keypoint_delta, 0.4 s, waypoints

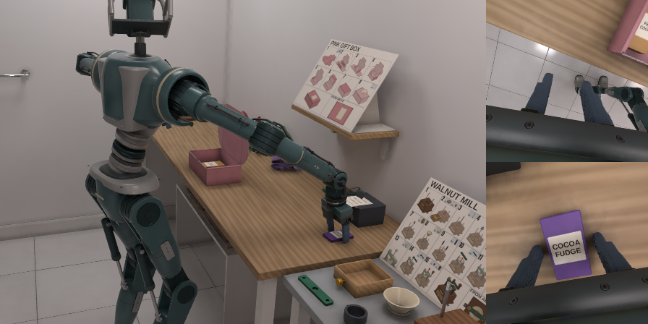R 359 772 1489, 19 98 10, 44 1 -90, 72. L -304 615 2140, 16 98 7, 51 -2 -86, 40. Base. Camera 1586, 2 34 94, 100 -6 0

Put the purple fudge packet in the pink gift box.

R500500501503500494497500505 L500500500 B500500500
